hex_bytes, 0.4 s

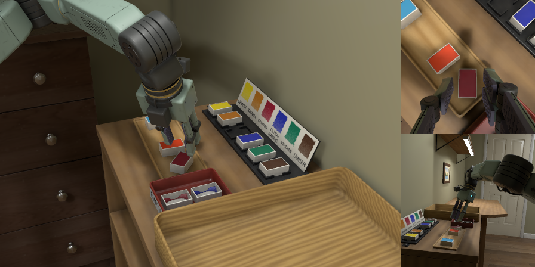R -35 468 742, 15 92 37, 93 0 -37, 38. Camera 1362, 0 52 85, 100 -1 0

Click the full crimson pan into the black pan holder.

7B77F8910800800800AF3
